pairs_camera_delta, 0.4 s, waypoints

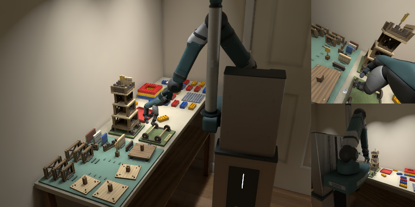R -29 94 1651, -10 98 19, -84 -19 51, 5, tips 16 32 124, 16 61 125, 6 43 72. Base. Camera 931, -3 -90 -44

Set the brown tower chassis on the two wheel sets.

position x=+0 y=+0 z=+0 grip=+8 thumb thumb_x=-1 thumb_y=-5 thumb_z=+1 index index_x=-1 index_y=+6 index_z=+1 middle middle_x=+0 middle_y=+0 middle_z=+2 | base forward=+63 left=+6 turn_left=+12.0
